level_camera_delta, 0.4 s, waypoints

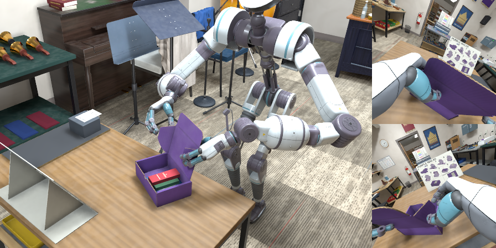R -83 859 1364, 22 57 -79, -95 -6 -31, 41, tips 23 27 154, 30 88 155, 6 88 154. L 29 870 1197, -74 55 39, 43 -5 90, 41, tips 22 -27 154, 30 -88 155, 6 -89 154. Base. Camera 1841, 1 52 85, 100 -2 0

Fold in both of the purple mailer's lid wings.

R494500516500500499499t499501500i500500500m500500500 L500500500500500500496t500498499i500501500m500503499 B500500499
